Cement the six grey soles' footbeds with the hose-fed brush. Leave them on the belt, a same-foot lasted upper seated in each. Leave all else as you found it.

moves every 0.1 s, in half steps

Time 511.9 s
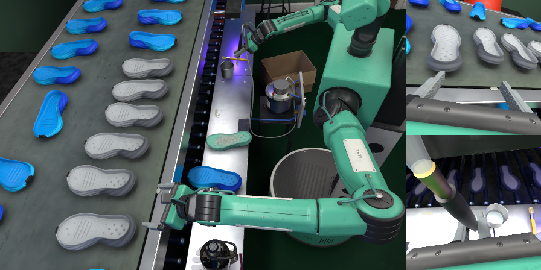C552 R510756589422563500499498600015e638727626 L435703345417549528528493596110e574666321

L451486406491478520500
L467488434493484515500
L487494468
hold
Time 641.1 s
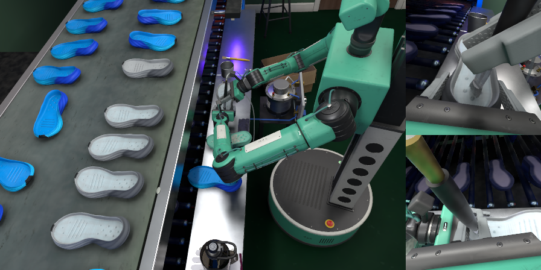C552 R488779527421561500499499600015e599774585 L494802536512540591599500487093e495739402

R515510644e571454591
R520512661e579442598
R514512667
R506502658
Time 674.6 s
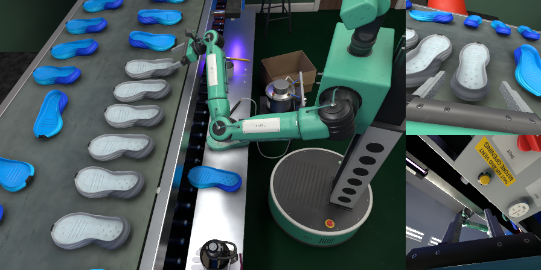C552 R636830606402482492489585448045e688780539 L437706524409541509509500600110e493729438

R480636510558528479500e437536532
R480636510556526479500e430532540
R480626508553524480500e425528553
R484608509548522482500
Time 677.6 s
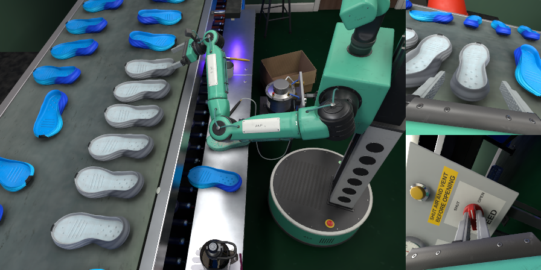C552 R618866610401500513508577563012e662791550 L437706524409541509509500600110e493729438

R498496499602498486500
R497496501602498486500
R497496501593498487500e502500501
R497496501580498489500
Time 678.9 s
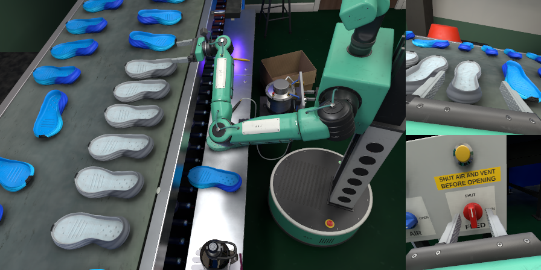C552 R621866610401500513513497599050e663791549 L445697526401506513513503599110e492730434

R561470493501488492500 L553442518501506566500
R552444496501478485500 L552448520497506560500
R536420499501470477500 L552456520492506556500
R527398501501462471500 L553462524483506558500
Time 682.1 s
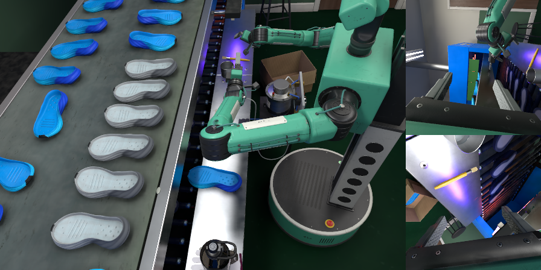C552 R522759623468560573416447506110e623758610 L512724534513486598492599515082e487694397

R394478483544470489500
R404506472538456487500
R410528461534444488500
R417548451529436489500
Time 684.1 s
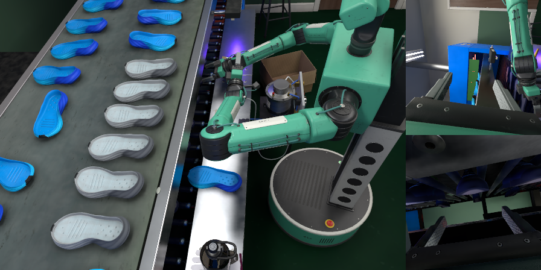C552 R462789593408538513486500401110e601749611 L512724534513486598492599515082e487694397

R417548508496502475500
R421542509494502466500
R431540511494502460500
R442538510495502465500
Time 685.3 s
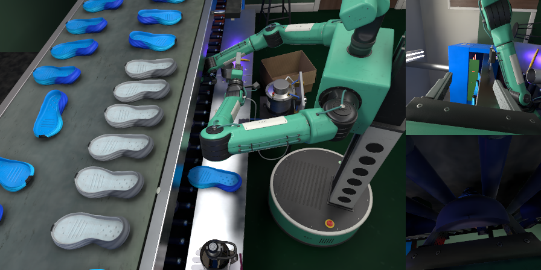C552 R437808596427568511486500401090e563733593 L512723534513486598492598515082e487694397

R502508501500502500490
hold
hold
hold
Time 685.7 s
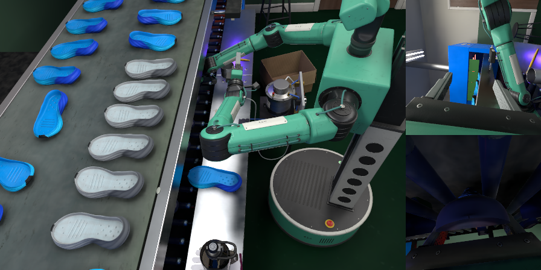C552 R437808596428568510486500401090e563733593 L512724534513486598492599515082e487694397

R498488499503502516500
R496466499506502532500e532524519
R499442497505500542500e551546523
R511430491504498544500e570568519 L507496498499500502500
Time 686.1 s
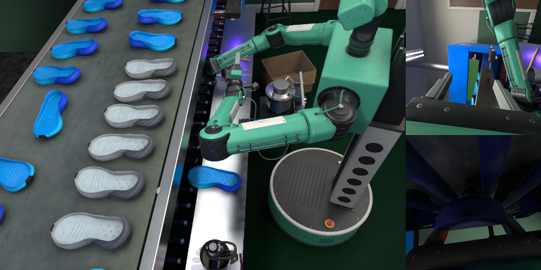C552 R436803596417555513485500401090e569738596 L511724534513486598492599515082e487694397

R521430494506498544500e575588504
R538430494508498540500e585594499
R561426493507500536500e596586503
R583420492e598542529
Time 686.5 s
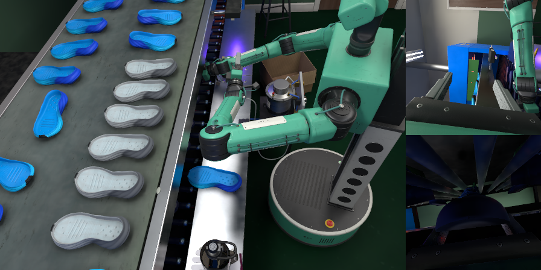C552 R444790595405529514485500401090e588756599 L512724534513487598491599515082e487694396

R599420489503500505500e588486559
R606428479502494494500
R612442468501486490500
R613458453503476492500
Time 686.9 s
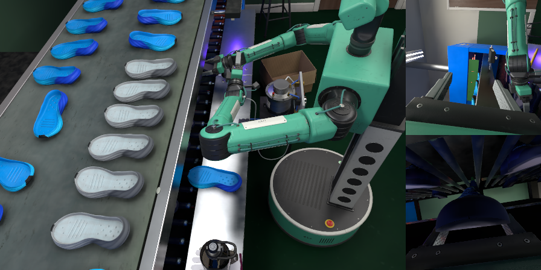C552 R466776592406531511489501401090e607748613 L512724534513487598491599515082e487694397

R615472441506466496500
R614486431506458500500
R611488432505452504500
R606484443497450508500
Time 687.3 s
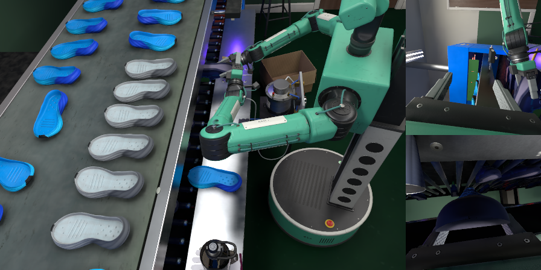C552 R487773581406533489513504401090e625735623 L512724534513487598491599515082e487694397

R596470460488452511500
R582456481475454513500
R571442501465456511500
R559430511454462506500
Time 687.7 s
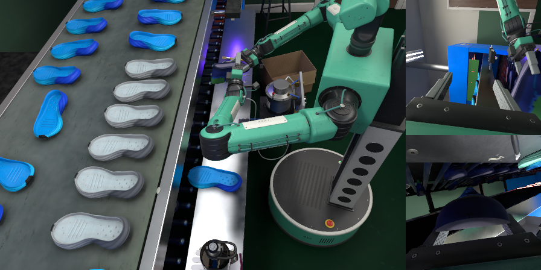C552 R507765574416521450550492414090e639724627 L512724534513487598491599515082e487694397

R549420510447470495500
R539414503444476477500
R531406496441482461500
R523400487440486446500
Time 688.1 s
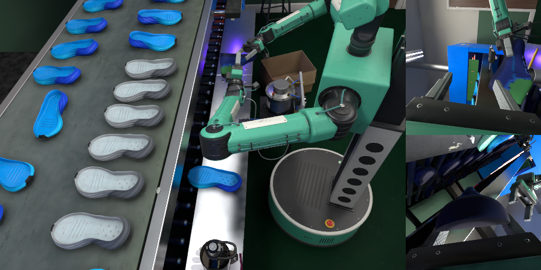C552 R516749575430509430560454434090e643714629 L512724535513487598491599515082e487694397

R518398479439488435500e497446508
R516396476441488430500
R517398474443488430500
R516412478450490441500
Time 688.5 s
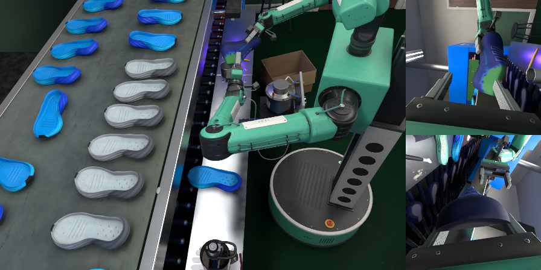C552 R520729570441511420529410467090e643704630 L512724534513487598491599515082e487694397

R510432482462494456500
R506460489477498473500
R504480495489500490500
hold
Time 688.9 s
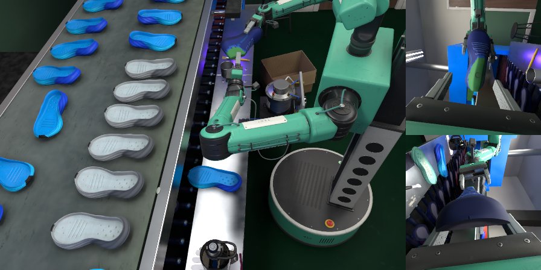C552 R522720568446509416508402484090e643701630 L512724535513487598491599515082e487694397

hold
hold
hold
R499494496497500503500
R500494494
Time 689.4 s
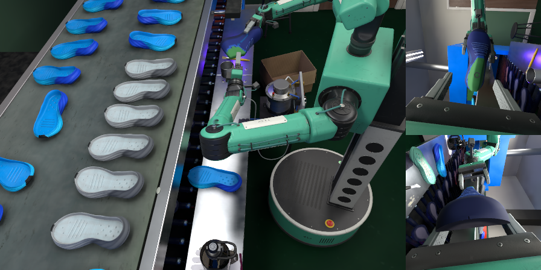C552 R522720568446508416508401485090e643701630 L512724535513487598491599515082e487694397

hold
hold
L507498530498500499500
L511500563497500497500
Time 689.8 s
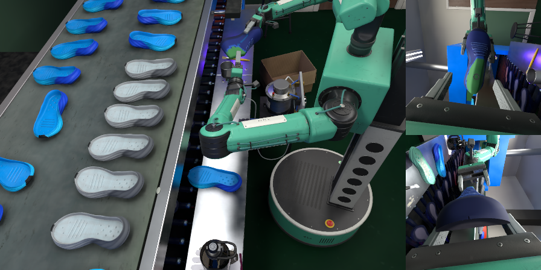C552 R522720568446508416509401485090e643701630 L513724539513487598492599514082e487694399

L516502585495500496500e490502587
L517502588495500496500e494496593
L516498579
L514498566498500499500
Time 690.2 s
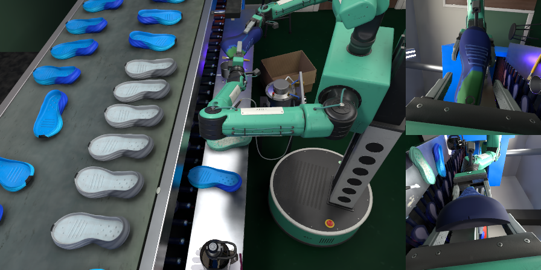C552 R522720568446508416509401485090e643701630 L515724557513490599494599511082e485694417

L508496545498500499500
L506496527498500499460
L503498511500500500460
L505496504500500500460
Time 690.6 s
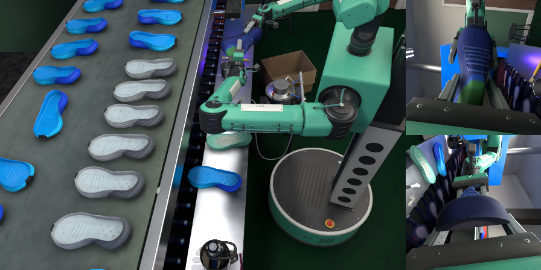C552 R522720569445508417508402485090e643701630 L516724562513490599494599511054e486694424

L504500501500500500460
L504500501500500500490
L504500501500500500490
L504500499498500499490
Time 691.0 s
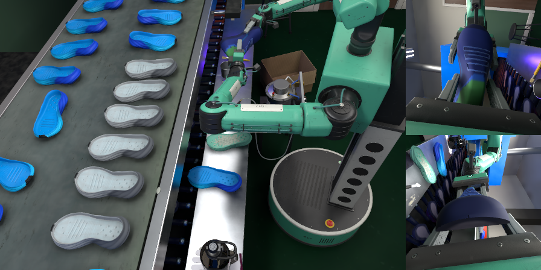C552 R522720569445509417508402485090e643701630 L516724562513490599494599511054e486695424

hold
hold
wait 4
R501494490499498502521
hold
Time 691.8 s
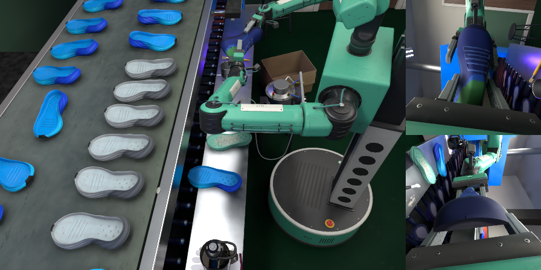C552 R522720568446509417508402485107e643701630 L516725562514491599495599510054e486695424

hold
hold
R504498508 L496494492
R508494528 L489494484
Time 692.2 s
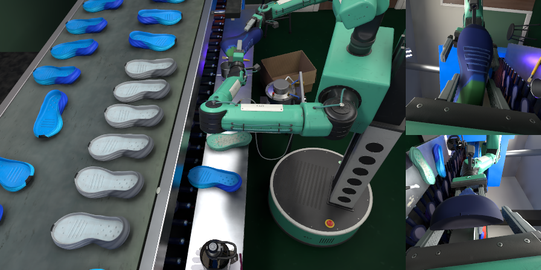C552 R522719570446508416509401485110e643701630 L516725562513492599494599509054e486694424

R513492555 L477494469e498500470
R519490576 L467492455503498499500
R511496580510504501500 L458480448506494489500
R495510564525510506500 L454462449511486472500
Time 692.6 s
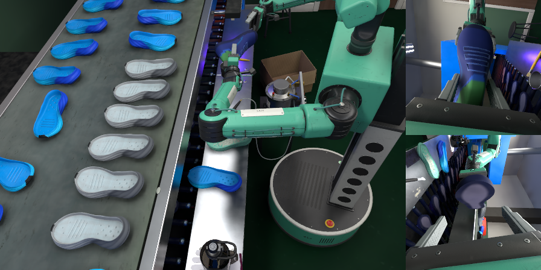C552 R524719585444511418509402480110e648700630 L508723553510490599499599511054e485694415

R476524540540518511500e499498502 L451438452515476454500e502506450
R459542522551522517500e493498502 L451422452517470442500e503492454
R448554504553522524500 L451410452522466436500e503482465
R441562489549520531500 L449408451522466434500
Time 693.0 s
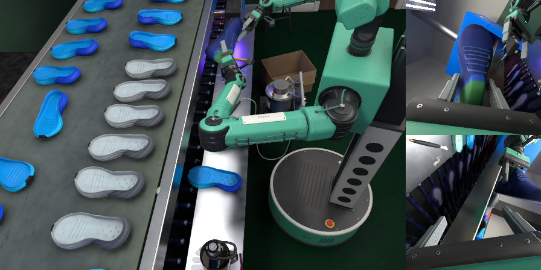C552 R515728589430528434517417447110e647699630 L497708543480479596536589527054e486693405

R436570477539514536500 L446418452522466434500
R436574466528506541500 L442428453521470437500
R436578458521502543500e434578497 L439436456521472437500
R434582452519502544500e428596489 L429440455523470436500
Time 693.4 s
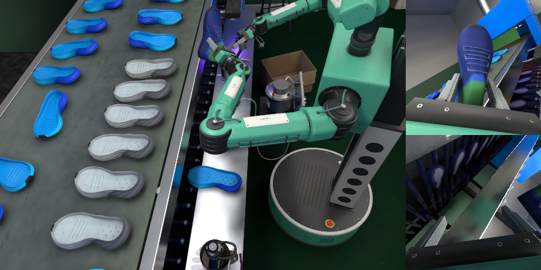C552 R501744582420517442537437431110e636709630 L484694534450484585563560549054e487688399

R431582449521504543500e425606479 L423444453526468435500
R430584445527510534500e432614469 L415450451527468433500
R429582442530518523500 L410454449529468434500
R427578440534528507500 L408456448529468434500
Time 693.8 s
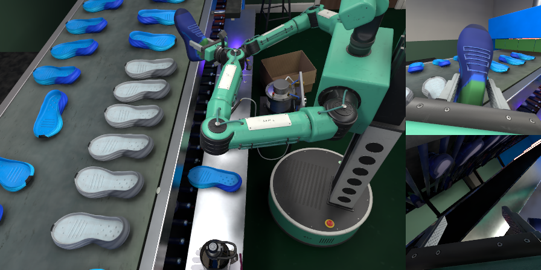C552 R487760573414509449543458420110e623732624 L468687526429499570568521570054e488684396

R427576440538538494500 L405460449527468433500
R427572440541546484500 L403464449524466434500
R431570443541548480500 L401468448523464436500
R434564444538548481500e402578414 L399474449522464436500
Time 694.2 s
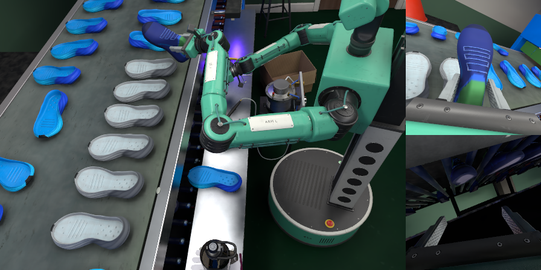C552 R470778560405529486509484402110e608750612 L444680514419531550543473586054e489680395

R443556451535544482500e406570409 L398478451519464437500
R461538464525532487500e427546427 L402480452517464438500
R477518480515520492500 L411482457515468444500
R492506491508510496500 L435482468512474458500
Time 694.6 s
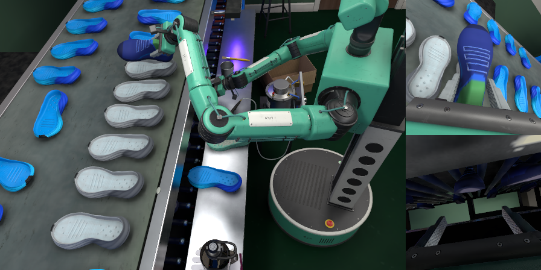C552 R463785553408537510489499401110e594761598 L426678506428559537508454588054e489675400

L458486480509482473500
L482488490504490487500
hold
L504494499
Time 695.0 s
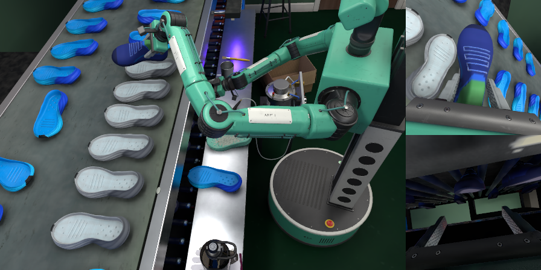C552 R463786553408538512487500401110e593761597 L419676503434568533493450587054e488674404

hold
hold
hold
R503498503
hold
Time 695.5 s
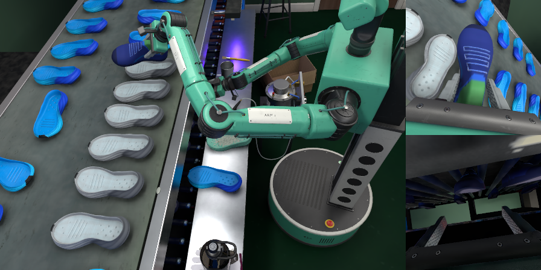C552 R463786553408538512487500401110e593761597 L419676503434567533493450587054e488674404

hold
hold
R475514504500498500500 L475520481477508507500
R446530509499496497500 L447548463453516509500
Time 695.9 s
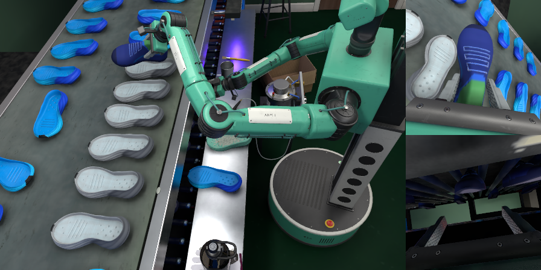C552 R461787554408538511488500401110e592761596 L418678502434568531496456589054e488674405

R422544514498496487500 L427570452439520511500e498500525
R413546513496498473500 L431572454439518511500e497504527
R416546512496498461500 L460560463454514510500e497510514
R423544508496500456500 L493548477475508506500e496516501
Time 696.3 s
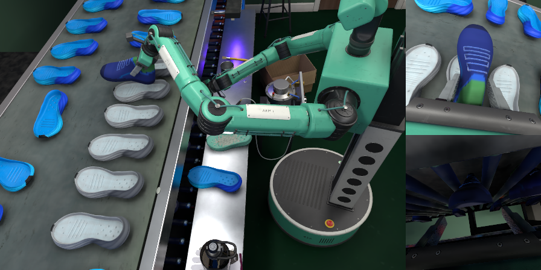C552 R443797556416553508490500400110e574753590 L404693493432573511510494599054e488675408

R439544507495502465500 L524528485488504504500e499512485
R454546504496502475500 L541512491e501506479
R476540502 L551500494e501504479
R491526501499500496460 L549498493e502500482
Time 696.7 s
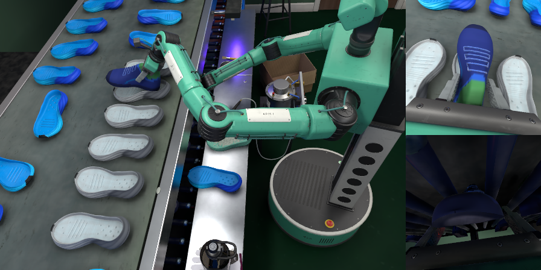C552 R432807557427568507489499401110e560745580 L410699490431572508512500599054e488676403

R499516502500500500460 L539502496500500494500
R500506500500500500460 L526508498499500485500
R499506502500500500490 L504518501498500476500
R499508502500500500490 L490526505497500472500
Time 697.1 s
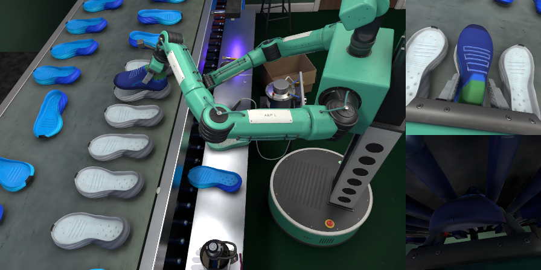C552 R432808557428569507490499401090e559746578 L415701490440579508512500599054e488677403

R499508502500500500490 L486526504497500472500
L491524503498500476500
L489518501499498483500
L487522500497496489500
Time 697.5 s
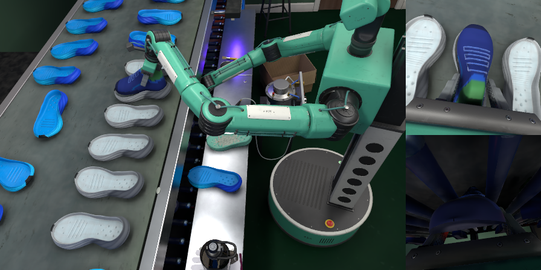C552 R432808557428569507490500401090e558745578 L413704490453588506512499599054e487677410

L484524499498496493500
L485514499499496497500
hold
L491508497500498500500
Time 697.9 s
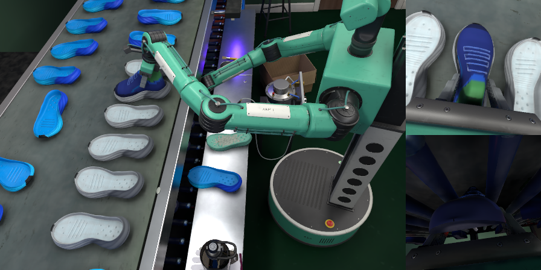C552 R432808557428569507490500401090e558745577 L411706490457590505509499600054e487678414

hold
hold
R506480502502500520500 L492510497500500500528
R513454500504500539500 L494508498
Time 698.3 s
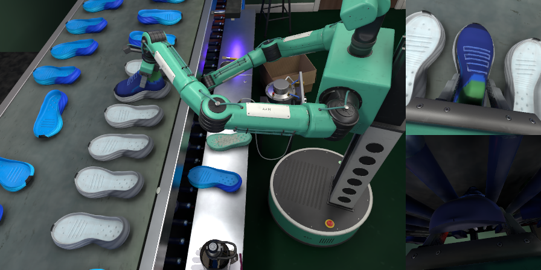C552 R432808557425566508490500401090e560747579 L411706490457590505509499600055e487678414

R529430495504500546500 L503490497
R548426489503498541500 L518466496
R570436487504498533500e585554535 L535434495499502504500
R587444487503498522500e583542534 L549416498499504510500
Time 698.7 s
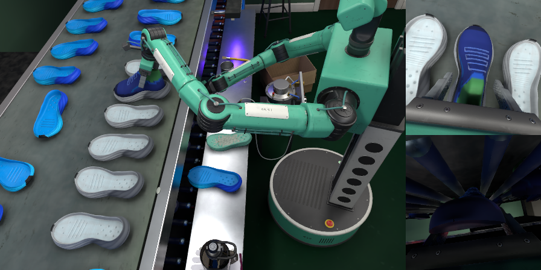C552 R441795556410542509490500400090e576757588 L413701490457590505509499600082e488675412

R597444486 L554418501496510524500
R599436487 L556430504494516536500
R603434488496496501500 L556440508490522547500e513476449
R608436494488490498500 L559446511489526558500e515474448
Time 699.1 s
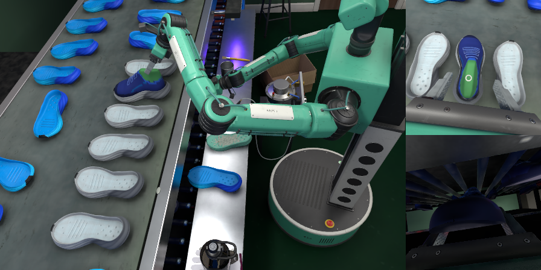C552 R459785554408539509490500400090e592758599 L423687490441581506517505598082e490668403

R614448506478480501500 L563448515488528561500e514482452
R616460518468472506500 L566448516488530561500
R616470531457466509500 L566456518488530561500
R616470539449466508500 L567470520488532561500
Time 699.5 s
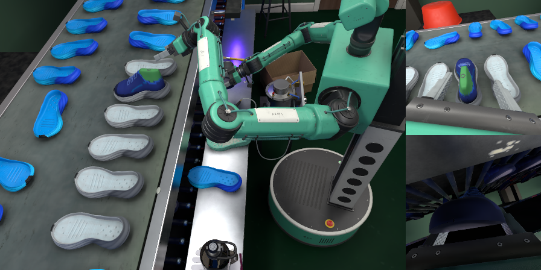C552 R486775557409536482510477403090e616747616 L437675494412544518532528591082e493665392

R614468549441472506500 L570494525485536558500
R609458553435478504500 L575516529482540555500
R596442553434482497500 L577542534480544554500
R580426550436482489500 L582562540478546554500
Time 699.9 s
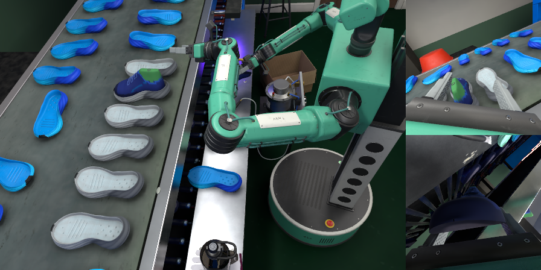C552 R509768567415520452527439426090e638727626 L453678501409511541540553575082e494670385

R561408537441482482500e535400520 L583576541477546551500
R546394522448480478500e528420511 L585580541475548551500
R531382502456476475500 L588580540475548551500
R518370491461472472500 L587580537475548549500
